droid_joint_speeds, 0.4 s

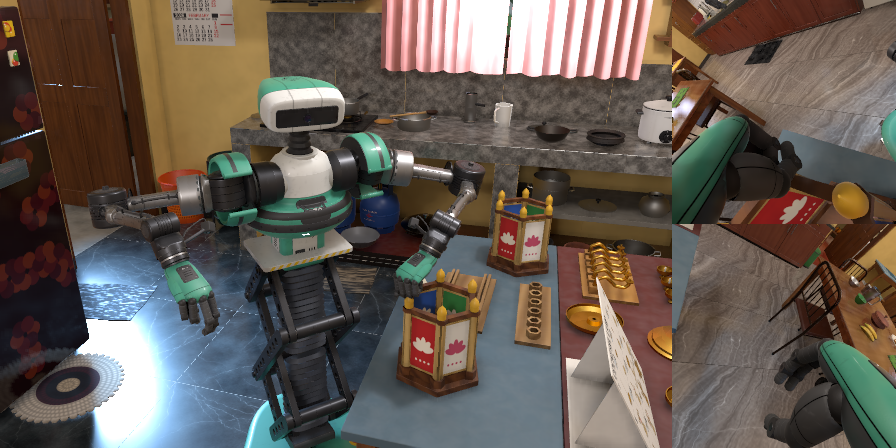R joints 102 104 -89 122 92 -63 3, 394 -401 332, 0 0 -100, 96 26 0, 34, tips 15 22 124, 24 71 125, 6 71 125, -10 40 66, -21 39 60. L joints 68 67 -72 121 100 -57 -38, 380 128 227, 3 -2 -100, -12 99 -2, 0, tips 35 -65 102, 21 -42 64, 6 -40 62, -10 -37 57, -22 -37 55. Torso joints 316. Base. Camera 1491 -624 1031, -82 41 -40, 45 89 -2

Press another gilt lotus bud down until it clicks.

[0.00, 0.01, 0.00, 0.01, 0.00, 0.00, 0.00, 0.64, 0.000, 0.000, 0.000, 0.000, 0.000, 0.000, 0.000, 0.000, 0.000, 0.000, 0.000, 0.000, 0.000, 0.000, 0.000, 0.05, 0.02, 0.05, 0.04, 0.04, -0.06, 0.05, 1.00, 0.000, 0.000, 0.000, 0.000, 0.000, 0.000, -0.001, -0.001, 0.005, -0.001, -0.003, 0.004, 0.000, 0.000, 0.000, 0.000, 0.000, 0.000, 0.000]
